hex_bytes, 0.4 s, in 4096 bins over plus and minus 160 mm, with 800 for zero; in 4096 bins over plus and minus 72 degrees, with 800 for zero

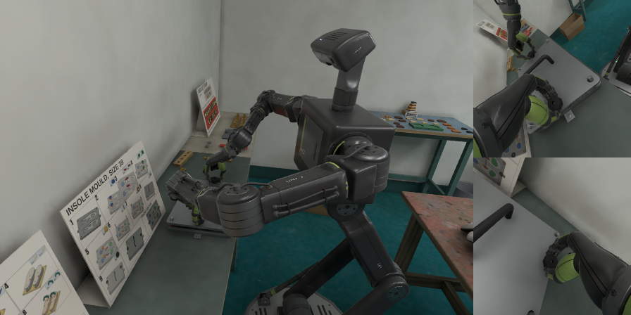R -60 640 1095, 0 100 0, -99 0 17, 25, tips 14 26 124, 24 64 125, 6 68 126, -11 43 56, -22 42 51. L -97 640 821, 0 100 0, -24 0 -97, 25, tips 15 -27 124, 24 -68 125, 5 -65 125, -10 -43 56, -22 -42 51. Base. Camera 699, 2 44 90, 100 -5 0

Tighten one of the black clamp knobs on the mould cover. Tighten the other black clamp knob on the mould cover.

8008028087FE7FA9EBE5E8008008008008008008008008008008008008008008007EB8028018077FD9EFE67800800800800800800800800800800800800800800800800800800
